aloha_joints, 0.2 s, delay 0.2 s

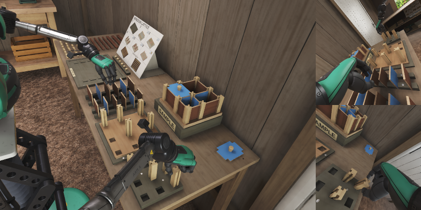R joints 30 67 -46 108 41 -53 43, 488 -311 105, 0 -1 -100, 100 1 0, 18, tips 15 24 124, 15 70 125, 7 43 73, -10 40 66, -21 39 59. L joints 33 75 -53 101 131 -37 -74, 447 244 139, 16 -31 -94, -46 82 -35, 18, tips 15 -30 124, 24 -63 125, 6 -64 125, -10 -40 66, -21 -39 60. Torso joints 362. Base. Camera 190 -638 703, 42 67 -61, 87 -48 6
[0.570, 1.306, -0.918, 1.761, 2.282, -0.646, -1.290, 0.19, 0.015, -0.030, 0.124, 0.024, -0.063, 0.125, 0.006, -0.064, 0.125, -0.010, -0.040, 0.066, -0.021, -0.039, 0.060, 0.525, 1.170, -0.809, 1.882, 0.711, -0.922, 0.757, 0.19, 0.015, 0.024, 0.124, 0.015, 0.070, 0.125, 0.007, 0.043, 0.073, -0.010, 0.040, 0.066, -0.021, 0.039, 0.059, 0.362, 0.000, 0.000, 0.000]

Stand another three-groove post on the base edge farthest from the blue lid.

[0.570, 1.306, -0.918, 1.761, 2.282, -0.646, -1.290, 0.19, 0.015, -0.030, 0.124, 0.024, -0.064, 0.126, 0.006, -0.064, 0.126, -0.010, -0.040, 0.066, -0.022, -0.039, 0.060, 0.538, 1.164, -0.845, 1.864, 0.693, -0.899, 0.773, 0.14, 0.015, 0.026, 0.124, 0.015, 0.068, 0.126, 0.006, 0.044, 0.074, -0.010, 0.040, 0.066, -0.021, 0.039, 0.059, 0.362, 0.000, 0.000, 0.000]
